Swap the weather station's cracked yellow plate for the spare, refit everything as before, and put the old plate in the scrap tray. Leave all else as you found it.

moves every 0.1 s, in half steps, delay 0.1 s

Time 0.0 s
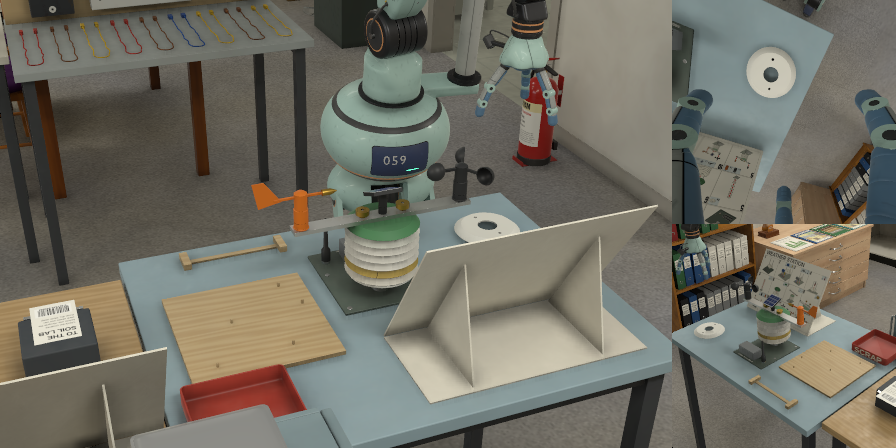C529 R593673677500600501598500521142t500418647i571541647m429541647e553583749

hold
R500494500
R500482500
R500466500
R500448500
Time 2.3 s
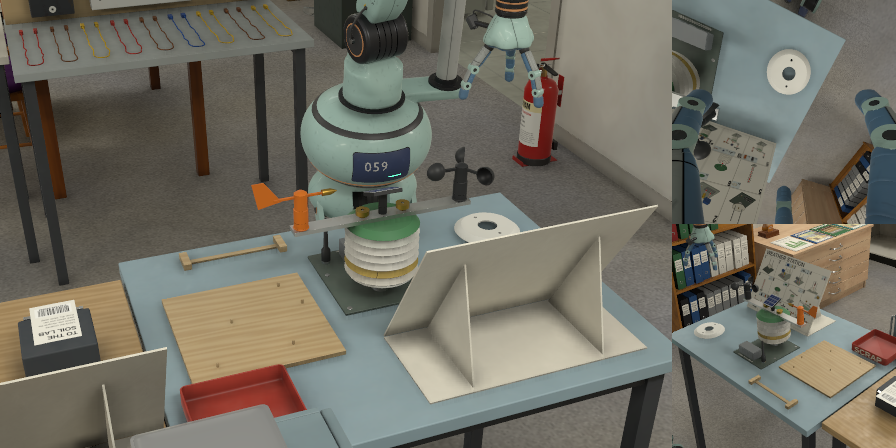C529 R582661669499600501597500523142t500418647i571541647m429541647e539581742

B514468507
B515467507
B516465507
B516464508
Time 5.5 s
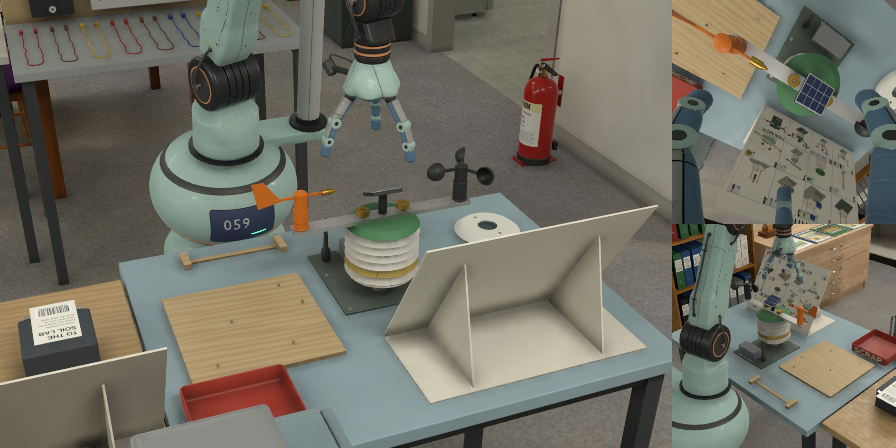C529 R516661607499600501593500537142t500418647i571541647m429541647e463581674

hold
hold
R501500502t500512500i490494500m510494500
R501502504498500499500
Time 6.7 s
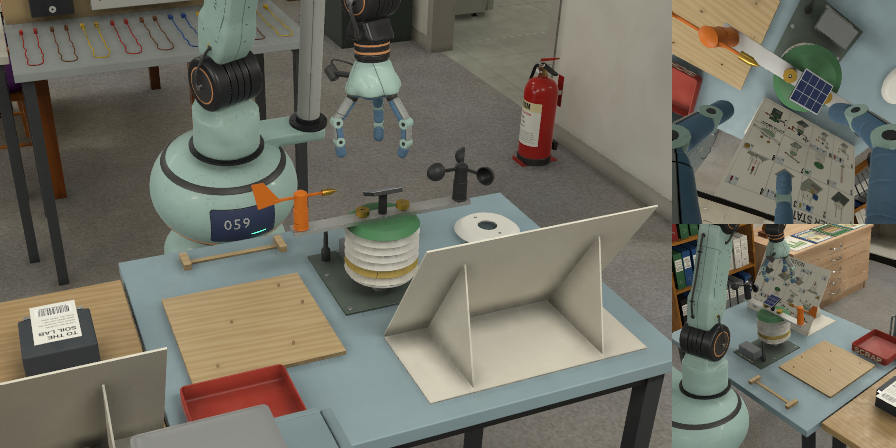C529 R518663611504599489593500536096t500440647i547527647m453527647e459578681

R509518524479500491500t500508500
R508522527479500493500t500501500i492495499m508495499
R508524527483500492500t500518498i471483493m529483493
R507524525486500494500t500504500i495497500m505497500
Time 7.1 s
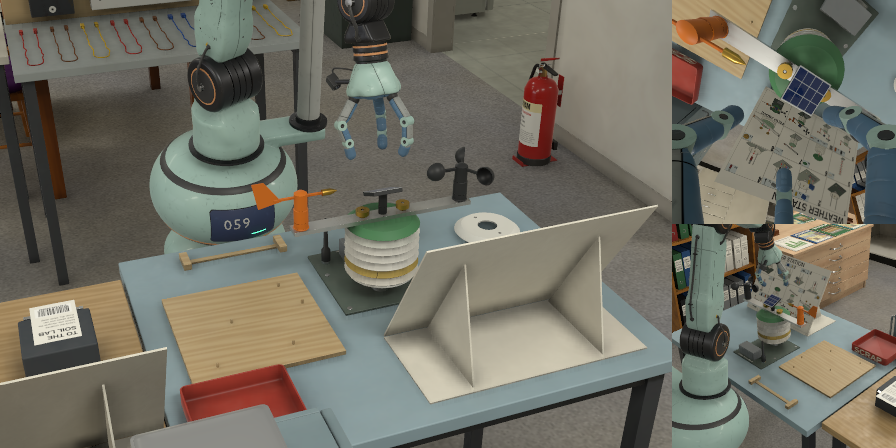C529 R520667616509596474593501536084t500448647i543525647m457525647e454576687

R505524524486500496500t500501500i507504501m493504501
R505524524488500495500t500493501
R504524520493500496500t500496500
R501520516495500497500
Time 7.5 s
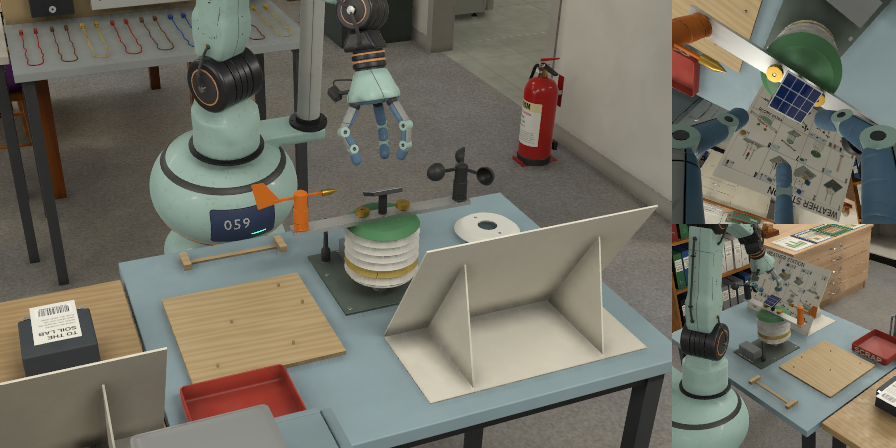C529 R522672621514592464593500537076t500452647i539522647m461522647e451575690

R501516512496500499500
R501512510498500499500
R500510508
R499506504498500499500
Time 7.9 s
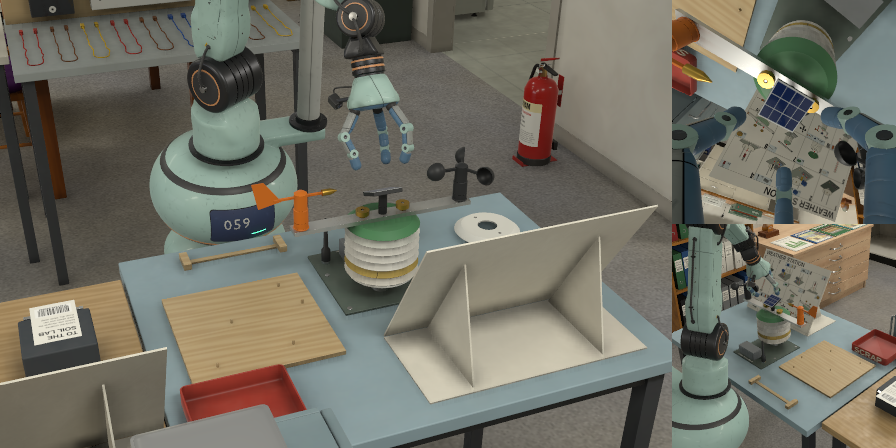C529 R522676624515591461593500536082t500451647i542524647m458524647e451575691

hold
R500500500500500500500
hold
hold
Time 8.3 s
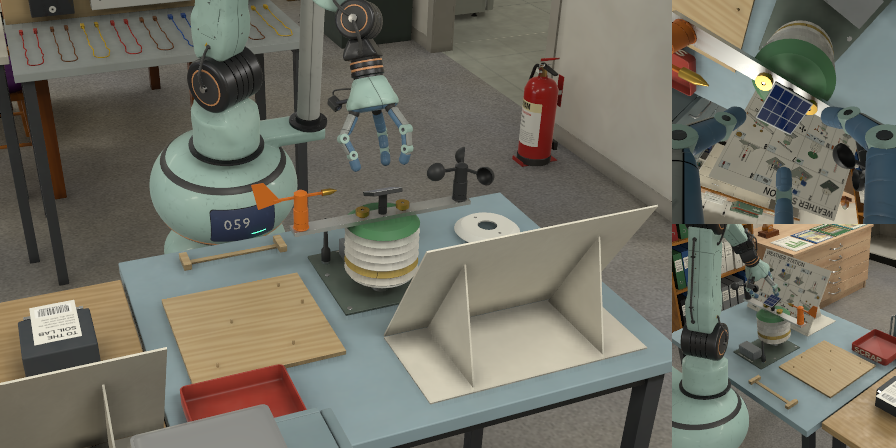C529 R522677624516590460593500536082t500451647i542524647m458524647e450575691

R501514496
R500530492
R502544485
R503552482
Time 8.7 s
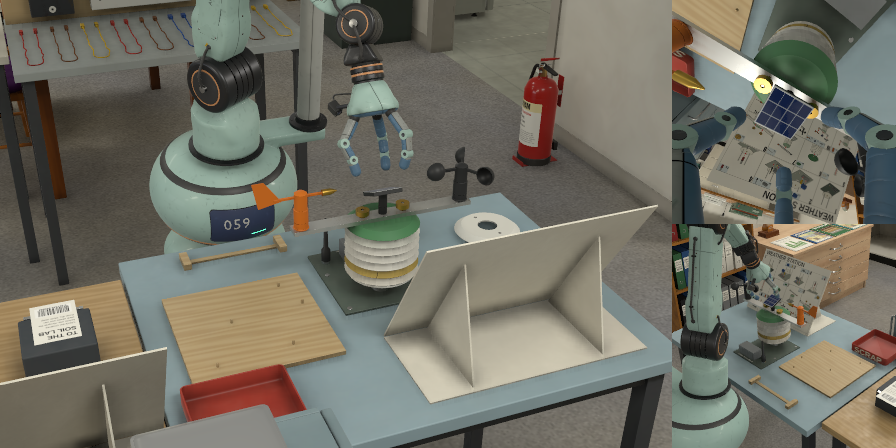C529 R522680624515591461593500536082t500451647i542524647m458524647e452575690

R504544484
R503530489500500500500
R502516493
hold
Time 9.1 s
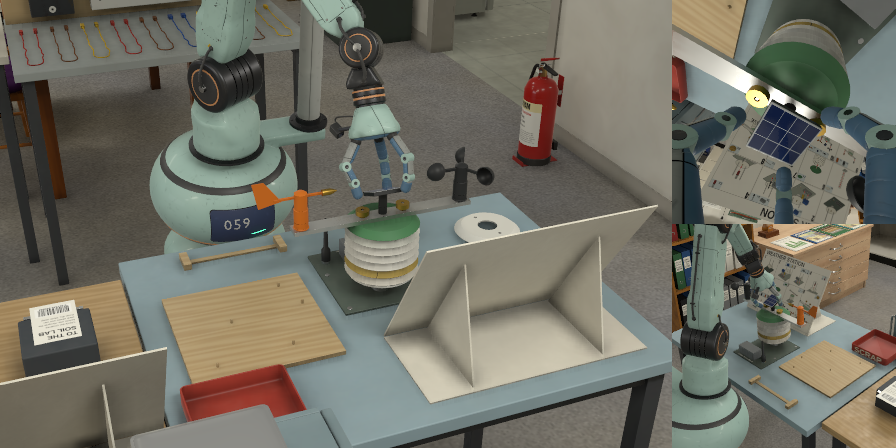C529 R523689620515591461593500536082t500450647i542524647m458524647e459577684

hold
hold
Rt500512500i490494500m510494500
hold
Rt500512500i490494500m510494500
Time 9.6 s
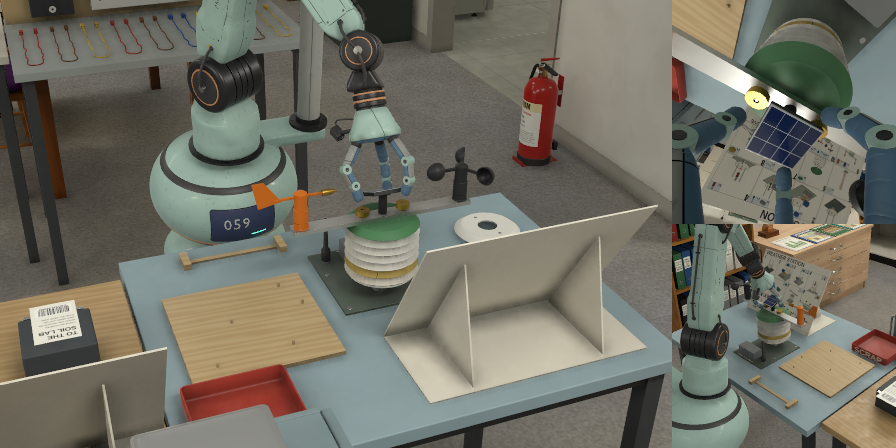C529 R523690620515591461593500536078t500453647i541523647m459523647e459577684

Rt500512500i496498500m511494500
Rt500502499i495498499m504498499
Rt500509497i484491495m514493495
Rt500516494i474485490m523487490
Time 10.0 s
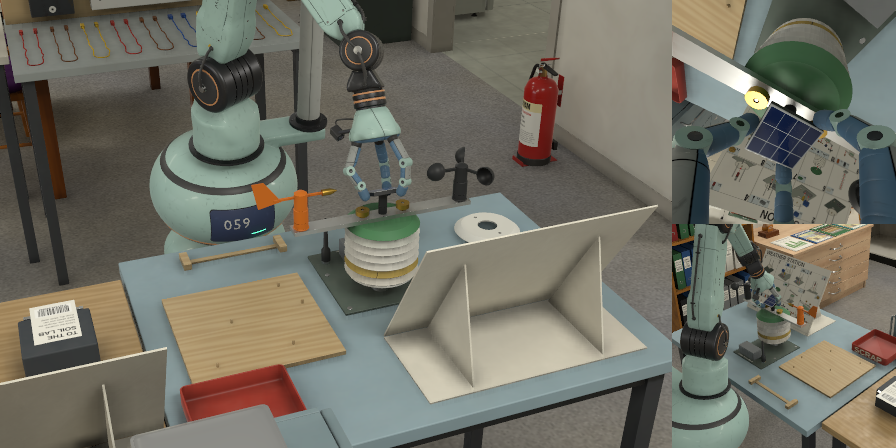C529 R523690620515591461593500536060t500464647i536520647m467519648e459577684

Rt500520493i470483488m527485488
R500490500i471485488
R500474500m526487489
R499464498502508499500i471488489m527488489
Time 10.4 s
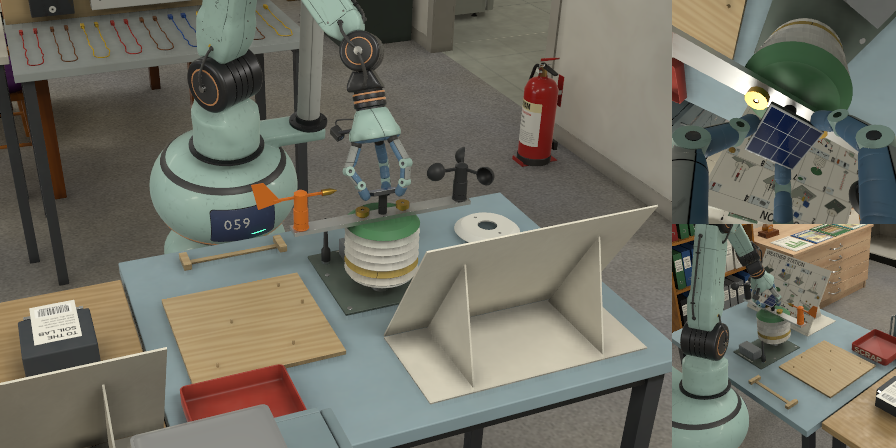C529 R523689620515591461593500536055t500466646i534517646m468516646e459577684

R505464495506522498500t500513495i470492489m528490489
R505464480510536499500t500507497i469493488m530493488
R504462457514552498500t500505498
R497472432514564498500i469494489m531494488
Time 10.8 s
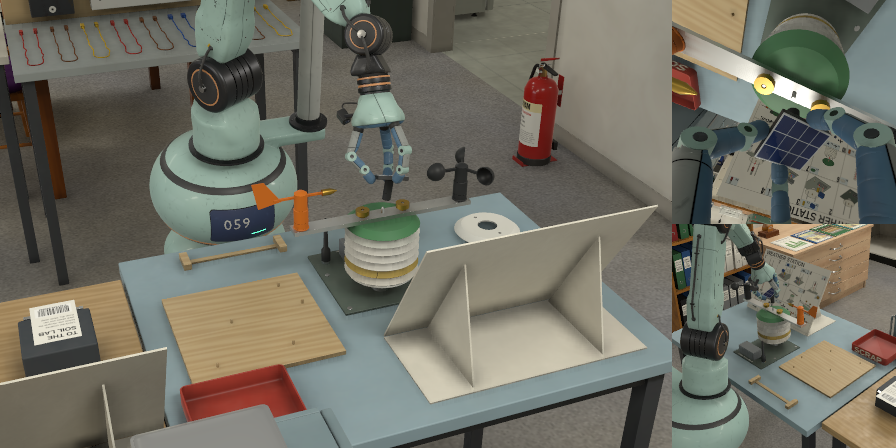C529 R523681618509592463598499521047t500475643i533514646m468513645e458577685

R485494411511568501500i470495489
R472518402507568504500i470494489
R457540400505566505500
R444560406501562504500t500504499m528494489
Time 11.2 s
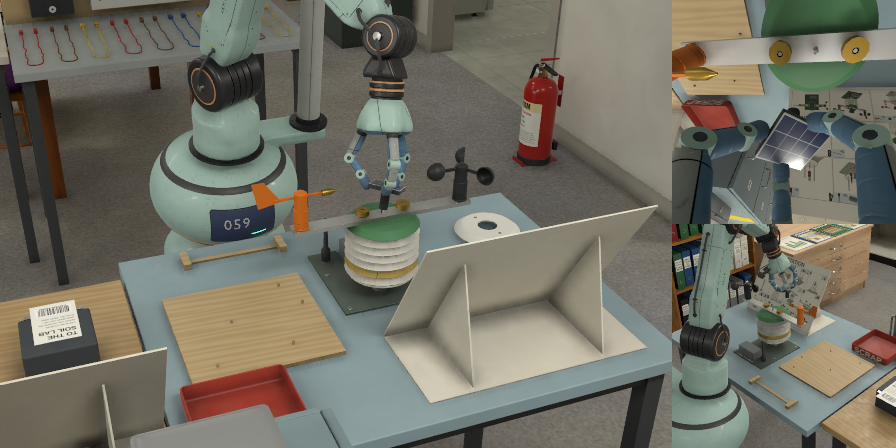C529 R520680600492595471596499471044t500476643i530514645m471513645e468583673

R435572417497556505500i471494489
R428580429495552505500m528495488
R425584440493546506500t500503499i471495489m529495488
R422588451492544508500
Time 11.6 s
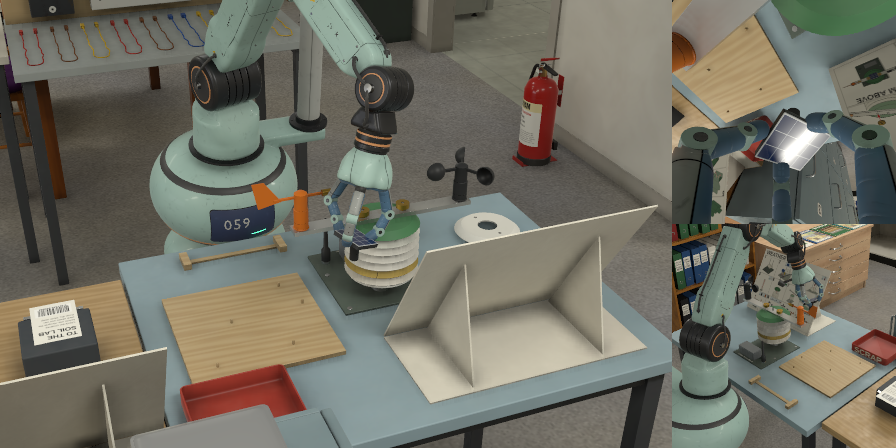C529 R506695582477595478574503433044t500475643i530514645m471513645e475593657

R421592462492542508500i472496489
R428588475491538507500m527497490
R444578487491534507500t500502499
R463562494493526506500
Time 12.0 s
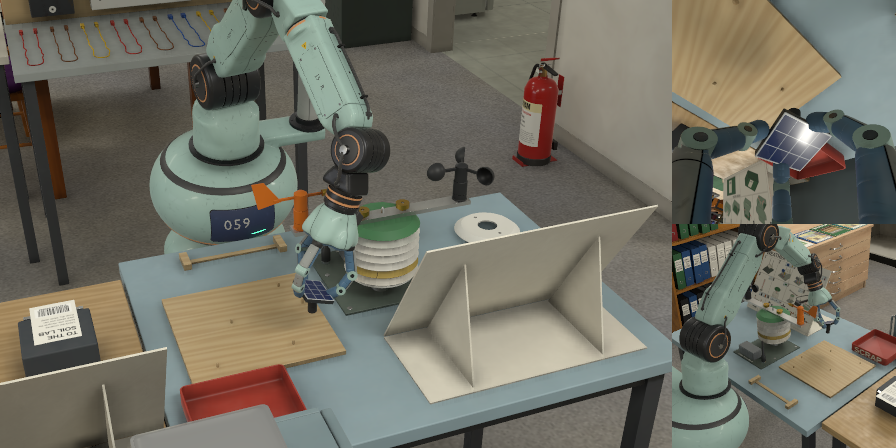C529 R489714573466592483549502413045t500475643i531515645m471513645e476604644

R485544498497514503500m529497489
R496524501t500501500i470496489
R500510500498500501500m529498489
Rt500500501i469497489m530498489
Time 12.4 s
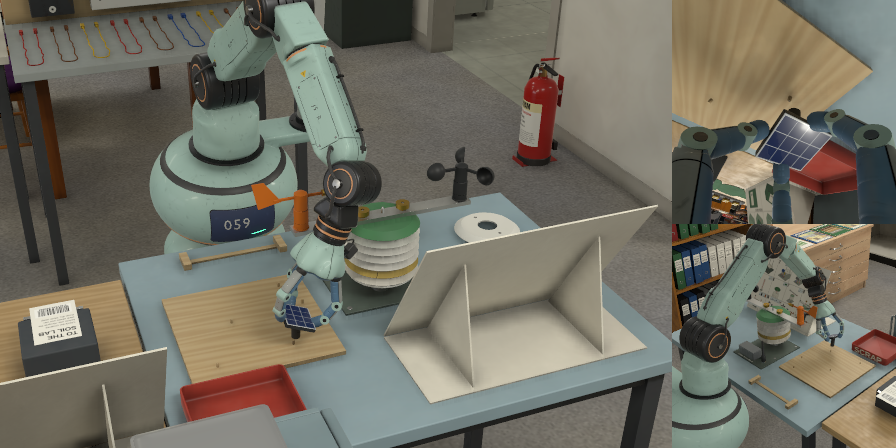C529 R484725572461591485537501407046t500475643i532515645m470514645e477610639

hold
Rt500499500
R498502501t500508496i474488490m525489490
R498506501498500501500
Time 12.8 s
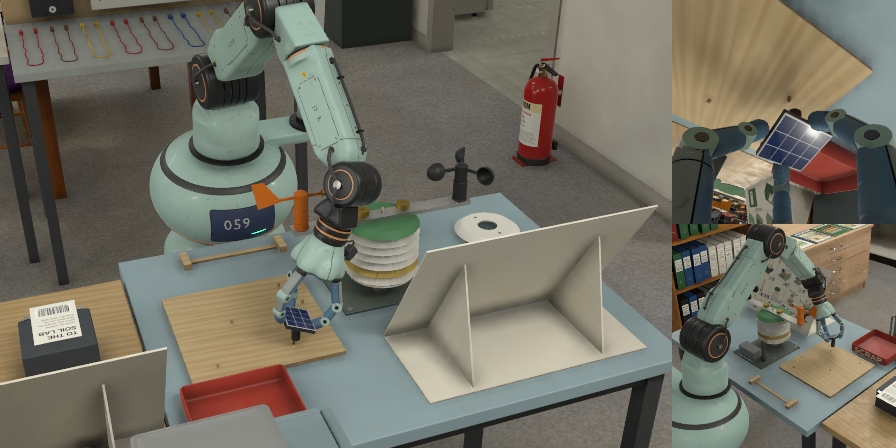C529 R484725572461591484537500407048t500475644i533516646m468515646e477610639

R498510501495500504500i473489489m526490489
R498510501495500505500
R498510499497500503500i472491490m527492490
R498510499497500503500i472492490
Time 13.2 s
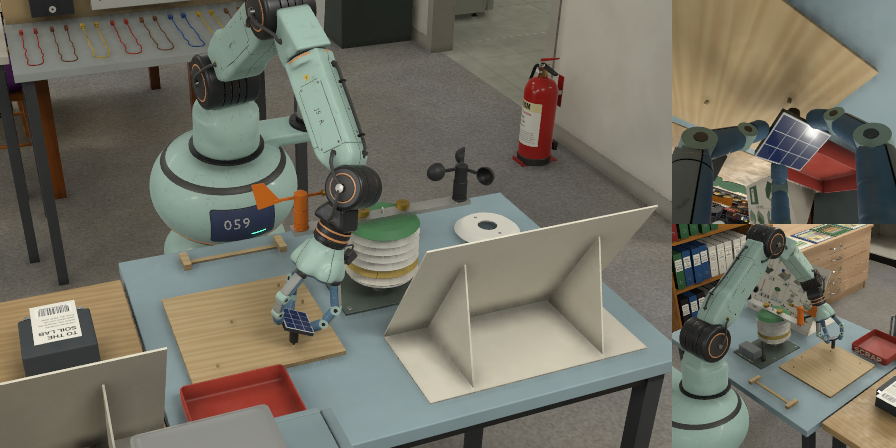C529 R483726572459589482537498407047t500475643i533513646m468512645e478611639

R498512501497500503500
R500510500m527493490
R500510500
R500510500
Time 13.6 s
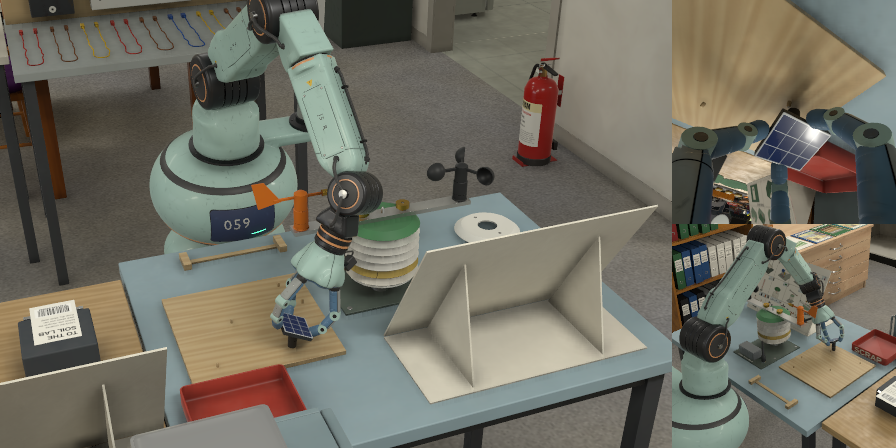C529 R483729572457588480537497407047t500476643i533513646m468512645e479612638

R500508500
Ri472493490
R500500500m528493490
hold
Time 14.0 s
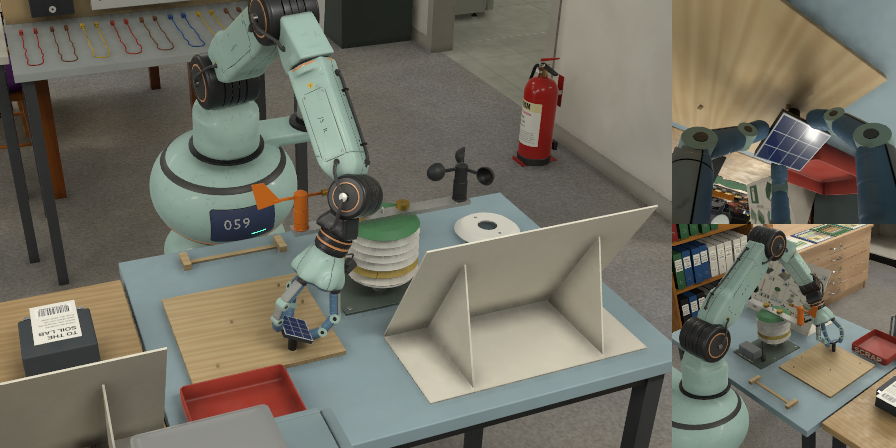C529 R483730572457588480537497407047t500476643i533514646m468512645e479613638

Ri471493489m528494490
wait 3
Rt500504499i485495496m514496496
Rt500499500i500500501m501500500
Rt500498500i502501500m498501500
Rt500496500i503502500m497502500
Rt500486502i508506500m492507501
Rt500484502i508509500m492509500
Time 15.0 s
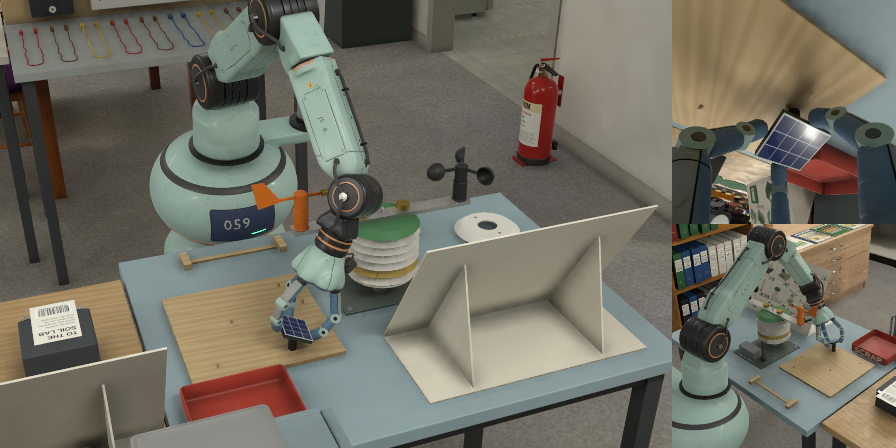C529 R483730572457588480537497407053t500473643i536515646m465514646e479613638

Rt500487502i503506500m497507500
Rt500493501i499503500m501503500
hold
Rt500498501m501500501
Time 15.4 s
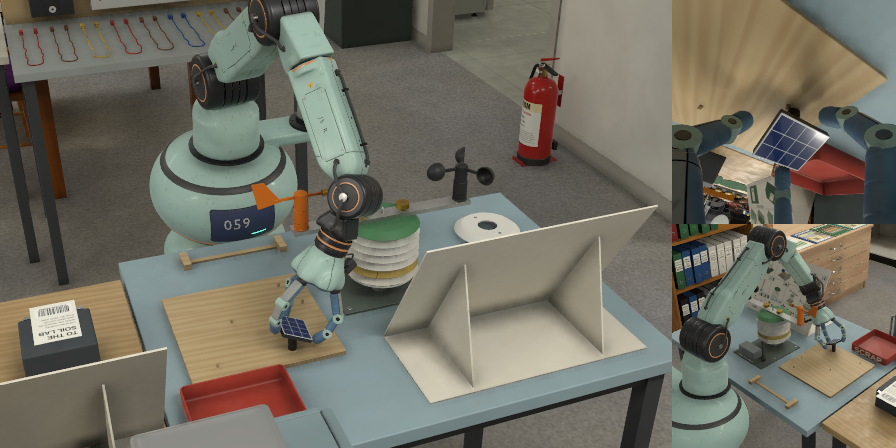C529 R483730572457588480537497407074t500457646i541522646m460522646e479613638

R502494501
R507482504
R510474506m501501500
R512472505
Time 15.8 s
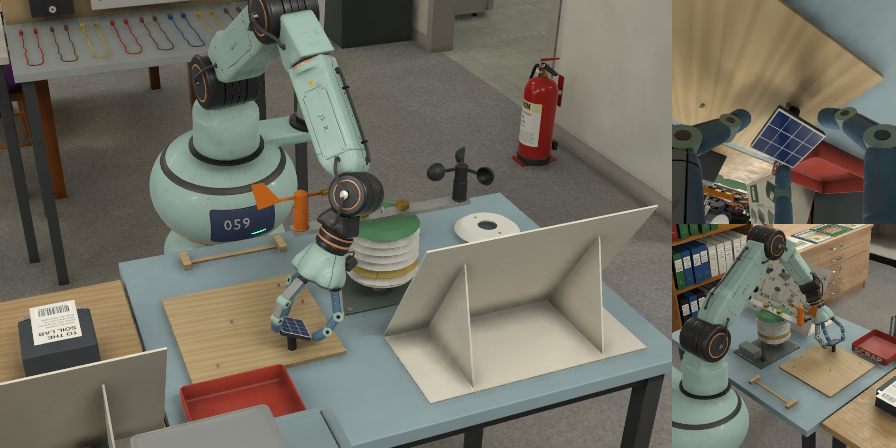C529 R484728572457588480537497407074t500455647i540522646m460522647e479612639

R509480504
R505490503
hold
hold
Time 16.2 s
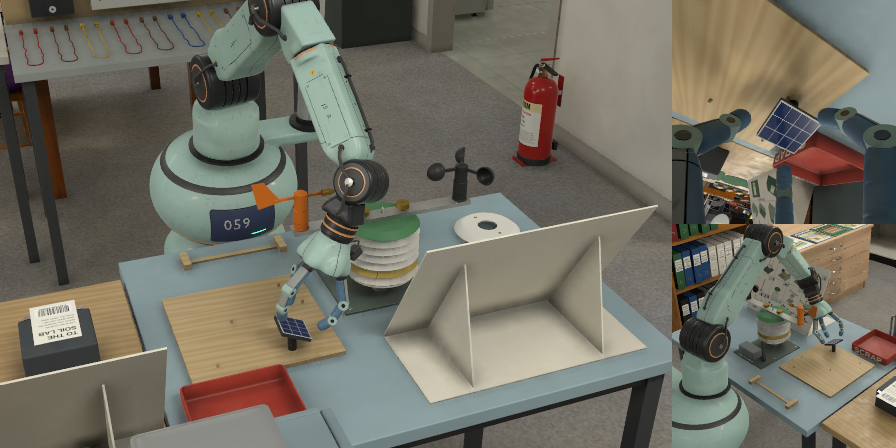C529 R485724573457588480537497407074t500455647i540522646m461523647e479610641

R504494501t500506500i495498500m505497500
R511488503502496499500t500512500i489495500m510494500
R521476509506492498500t500512500i489495500m510494500
R531464514508488498500t500512500i490494500m511494500
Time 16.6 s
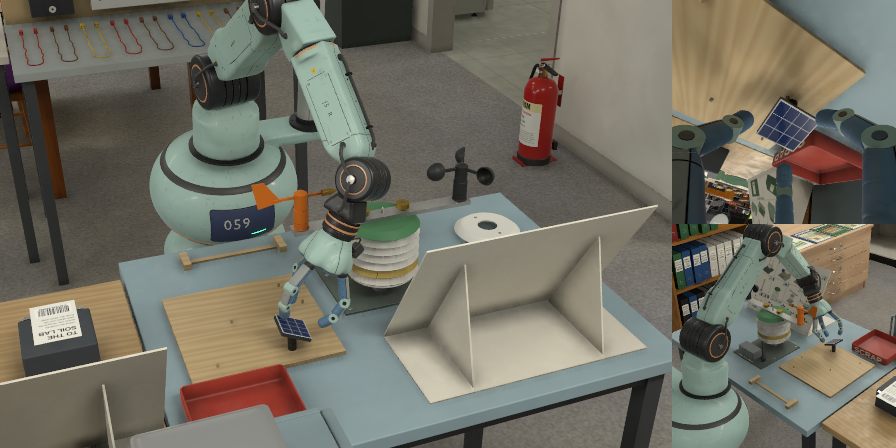C529 R487723574458588480538498408065t500461647i536521646m465521647e479609641

R539452520512482497500t500512500i490494500m511493500
R547442526513478496500t500512500i490494500m511493500
R555436534517472495500t500512500i490494500m511493500
R557434540519466495500t500511500i490494500m511493500
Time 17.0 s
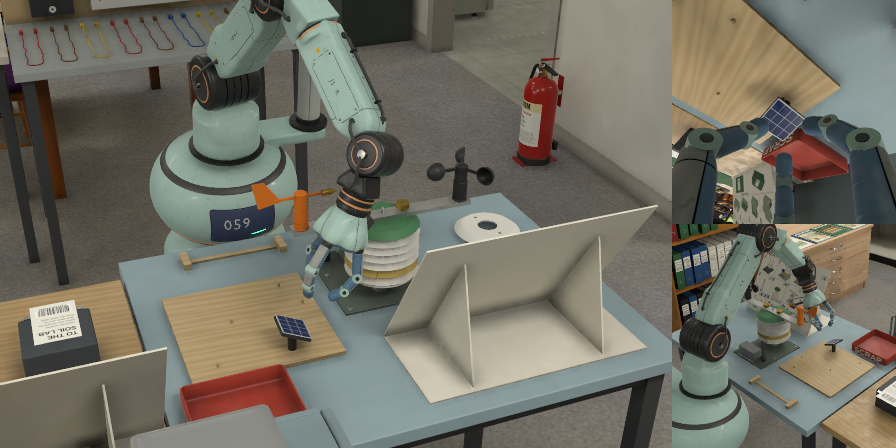C529 R495713578462591482550504413035t500476647i523514647m478513647e479604647

R557434546519464493500t500505500i490494500m505497500
R555438549521462492500t500504500i495497500m505497500
R555442553520458490500t500501499m502499499
R553446556520456488500t500505498i496498497m507496497
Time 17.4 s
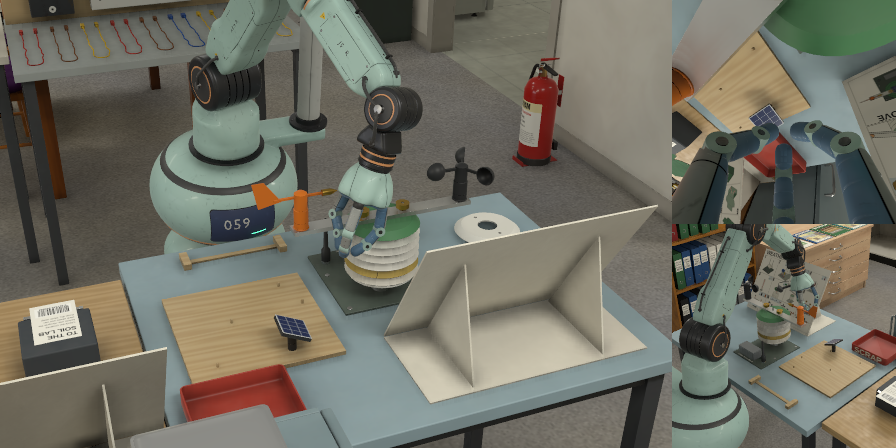C529 R508698588471595486572512431014t500485647i513507647m486507647e478596656

R550452561520454488500t500501499i499500499m502499499
R549458563518450489500t500505498i493496497m507496497
R548468565517448487500t500508496i489494494m510494494
R546476568517448485500t500511495i486492492m514492491
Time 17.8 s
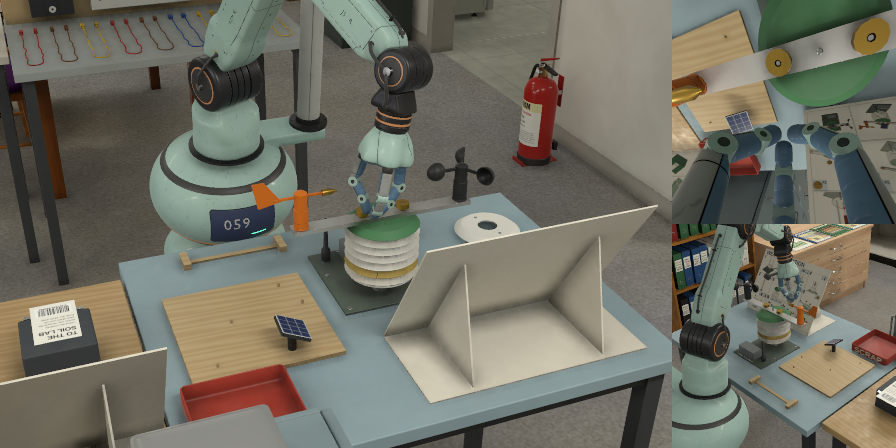C529 R519688601483598491592512462006t500489645i510506645m491505645e475590664

R542486567515446485500t500496502i504502502m496503502
R536494562512446484500
R530506554510448483500i504503503
R523518543508452483500
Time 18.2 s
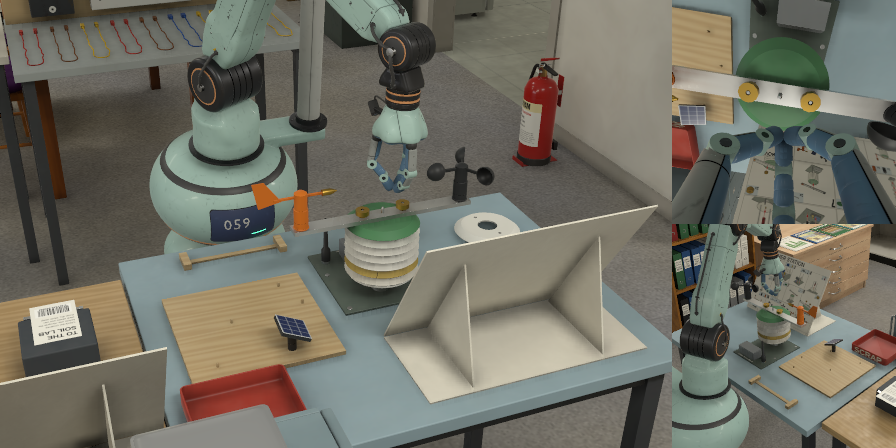C529 R529684616496600498600504503004t500489646i509505645m492505645e472585671

R512528528507464488500
R505534511504478493500
R502532501501490496500
R500524500
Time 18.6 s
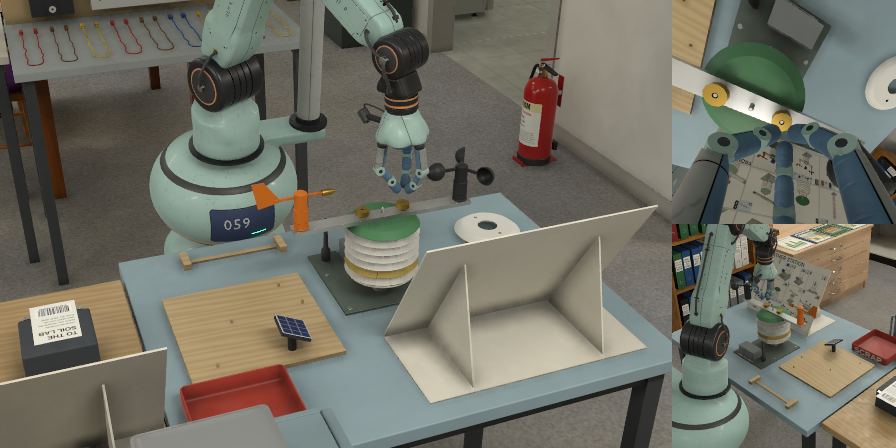C529 R532690623506600502595494530009t500487646i511507647m490506646e472585672

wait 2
R500500500
hold
R500502500
R500504500
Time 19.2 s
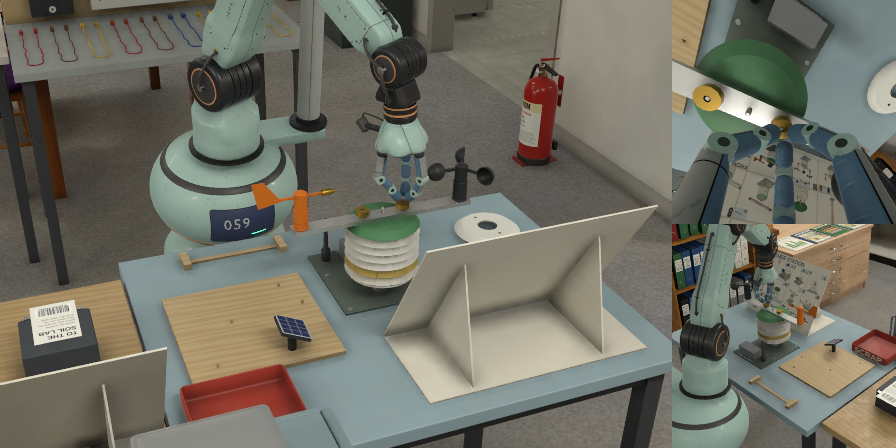C529 R532693623506600502595493532009t500487646i511507647m490506646e472585671

R500506500
R500508500
R500508500
R500508500
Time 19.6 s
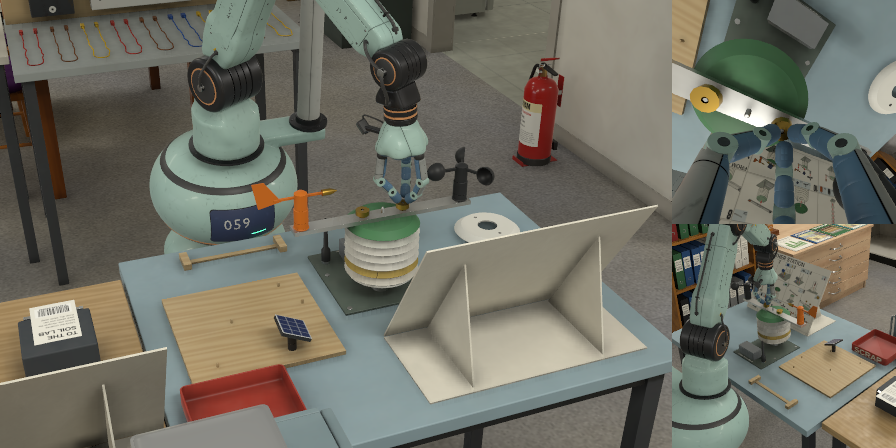C529 R532694623506600502595493532009t500487646i511507647m490506646e473585670

R500500500
hold
hold
hold
hold
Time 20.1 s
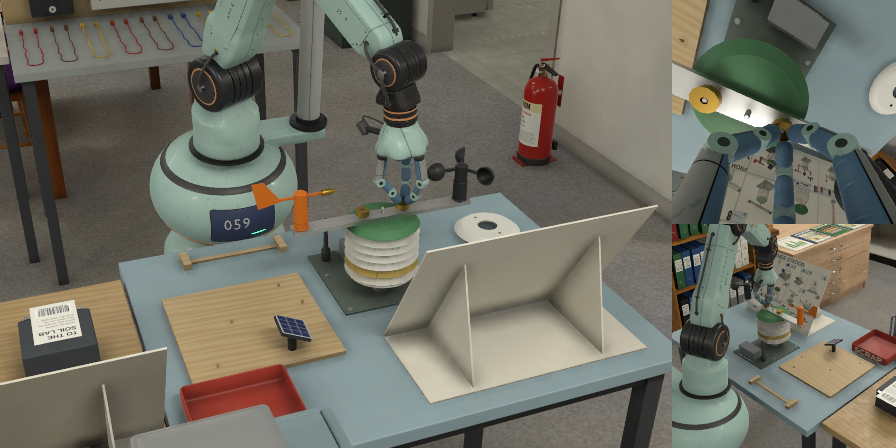C529 R532694623506600502595493532009t500488646i511507647m490506646e473586670

hold
R510498491
R520494482t500500501
R528496475
R532502472
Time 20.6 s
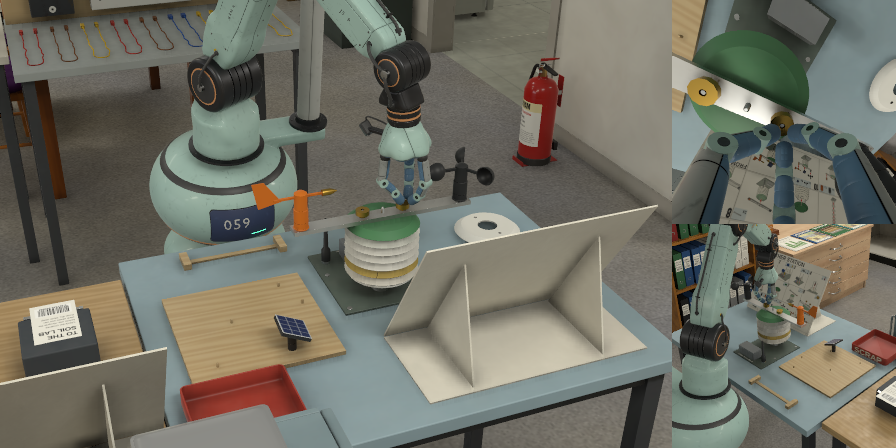C529 R534694621506600503595493532009t500487646i511507647m490506646e474587669

R522514481
R506524492
R499518498
hold
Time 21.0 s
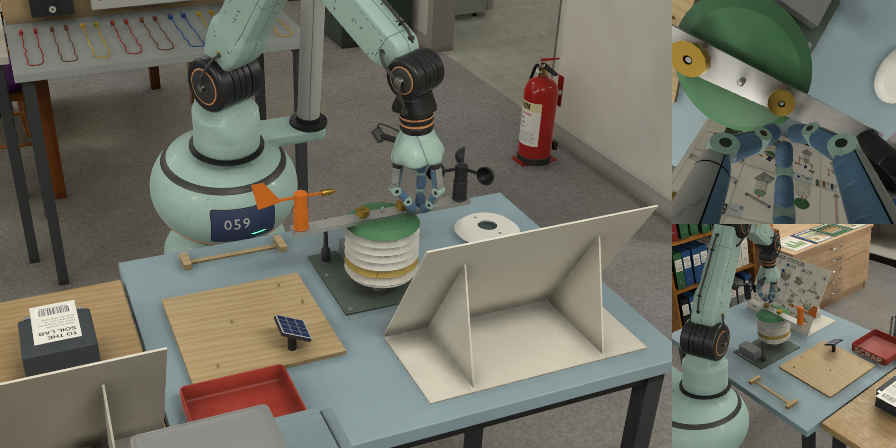C529 R539696617506600503595493532009t500488647i511507647m490506646e478590665

hold
hold
R506500521
R510502541
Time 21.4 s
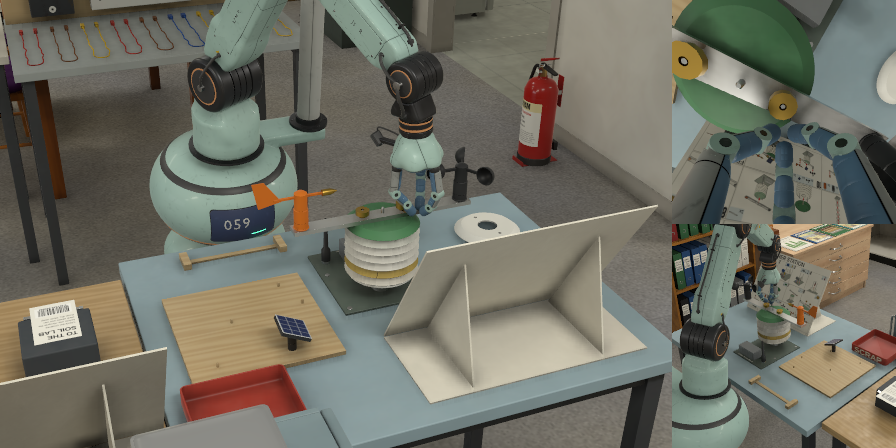C529 R539697618506600502595493531009t500487647i511507647m490506646e478590665

R501500548
R488500547
R470502542
R458502528t500495501
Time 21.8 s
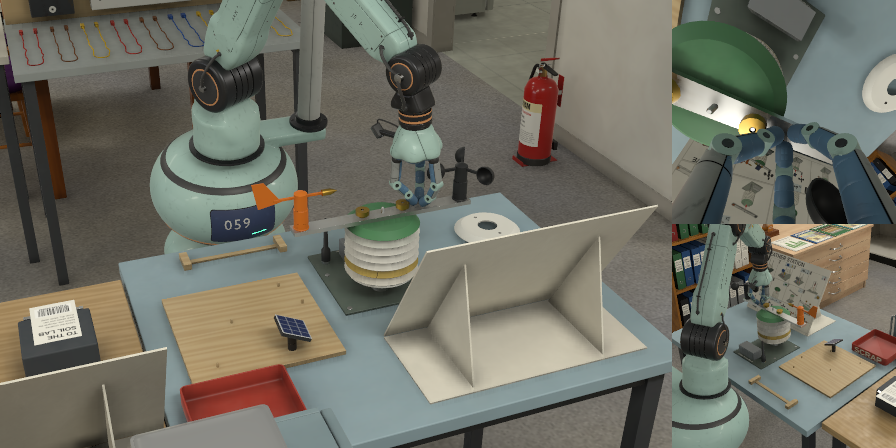C529 R538697628506600502595493532006t500491645i511507647m490506646e477587670

R455500511502500499500
R456498498t500499500
R460498482
R464496469t500501500m498498501
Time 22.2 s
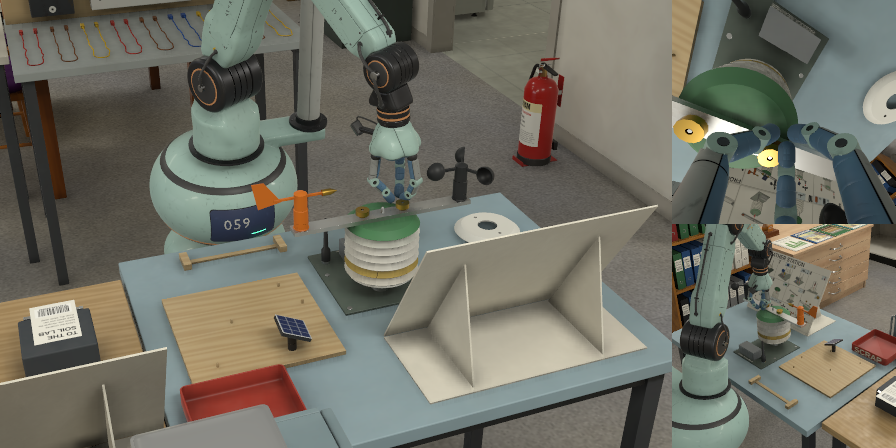C529 R529697629507600503595493532010t500487647i511507647m492510646e471584673

R477486455m496497501
R491482446m493497503
R509498452m495498502
R526516459m498498500
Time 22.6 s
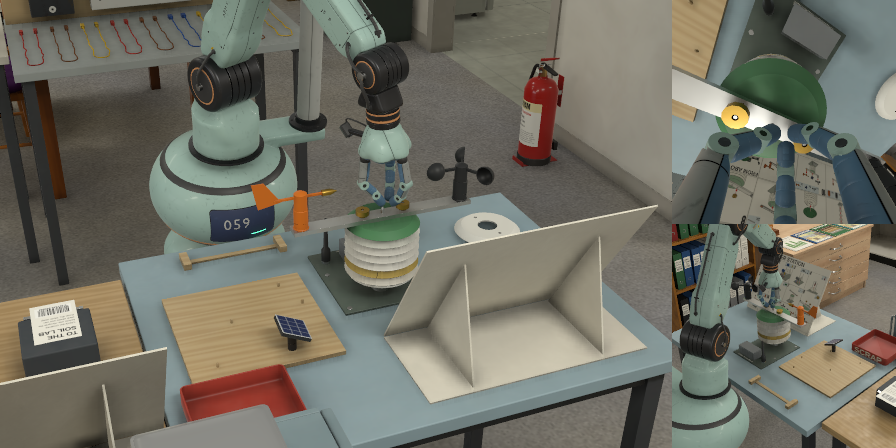C529 R525694620507600503595492532009t500488647i511507647m490507647e469584671

R540516474
R547510489
R548506507
R543504521i503506503m500501500
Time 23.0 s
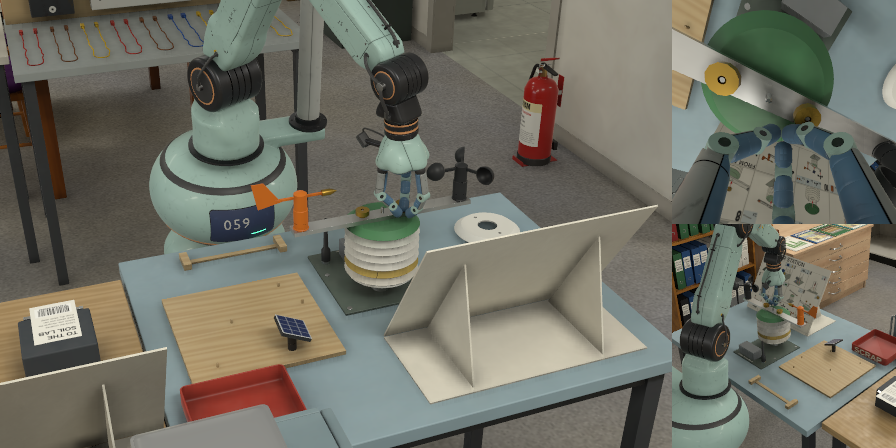C529 R533697615506600503595493532006t500487647i508502644m489506646e475589665

R535500534
R520500540i501501500
R504500545i500499500
R488500547
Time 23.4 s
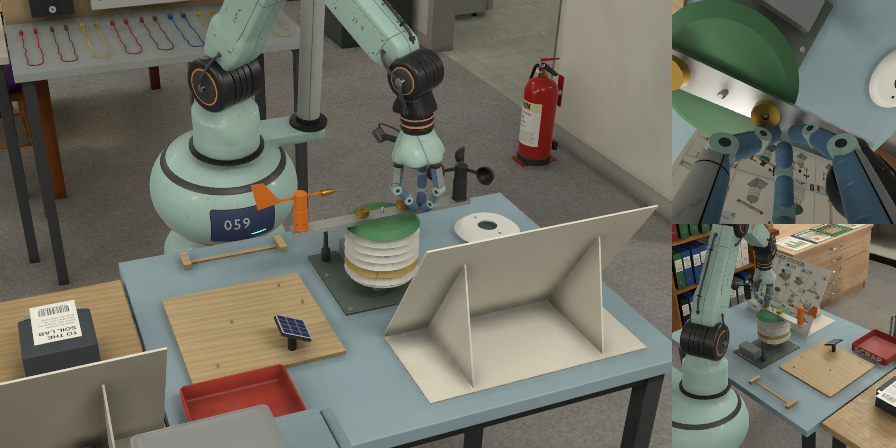C529 R540697623507600502595493532008t500489646i511507647m489506646e478589667

R472500539
R460502528t500495502
R453502511
R454500499t500499500
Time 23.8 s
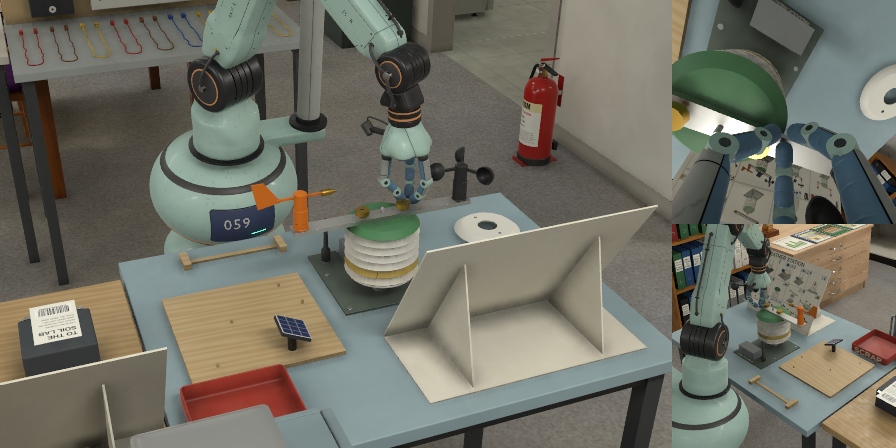C529 R534697630507600503595493532009t500488646i511506647m489506646e474585672

R458498483
R466494468
R477486455m496495501
R492482448m493496503
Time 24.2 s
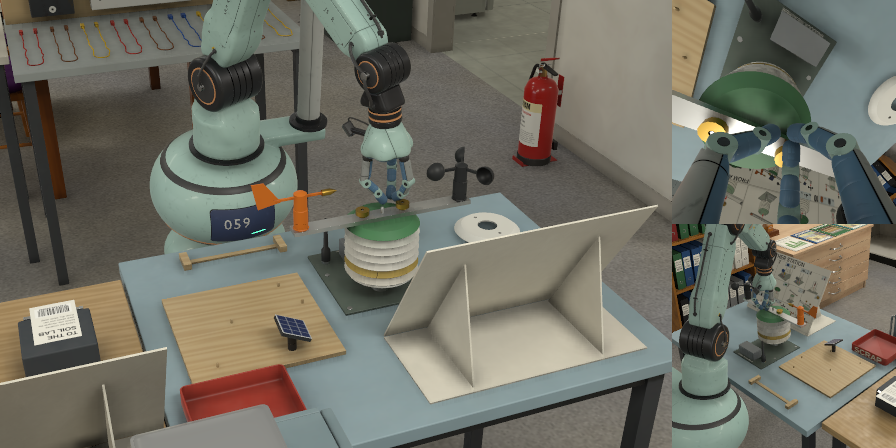C529 R525696626507600503594492532007t500487646i511506647m495509644e469583673

R511498451m495497502
R526516459m498499501
R538518473
R545508489
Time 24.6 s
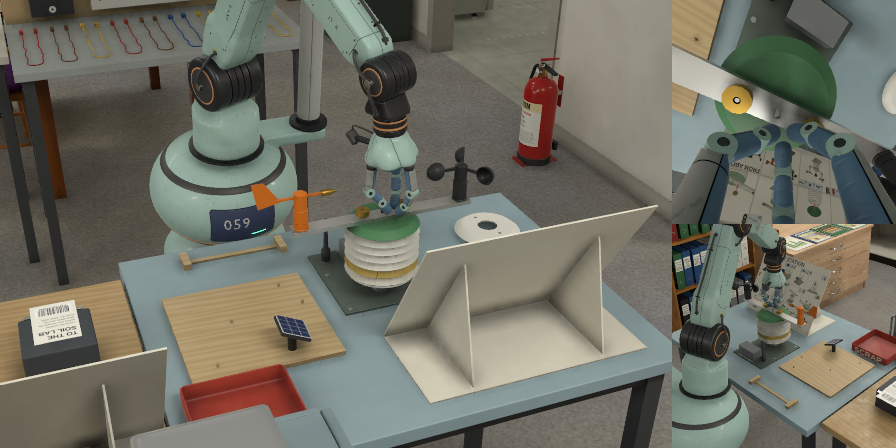C529 R528696616506600503595493532008t500487646i511503646m489506647e472587667

R548504507i501505501
R546504522i503507502
R535502536i504507502
R522500540i501502501
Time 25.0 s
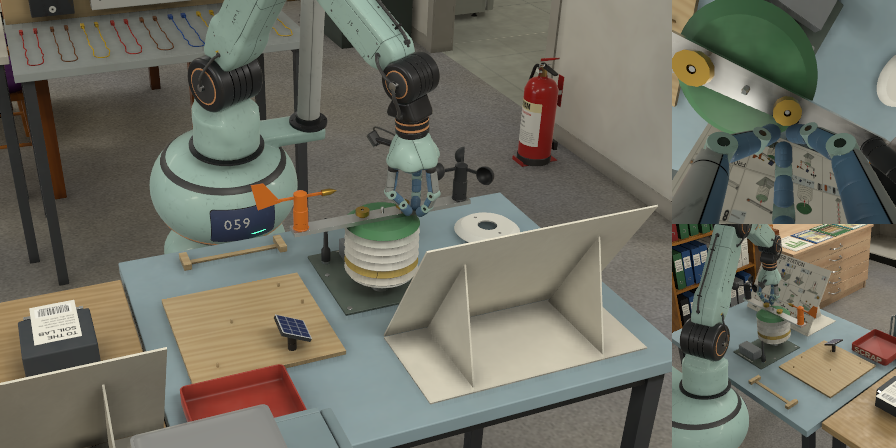C529 R538697618506600503595493532009t500487646i510506646m489506647e478590665

R506500544i500499500
R490500546
R470502540t500497502
R458502528
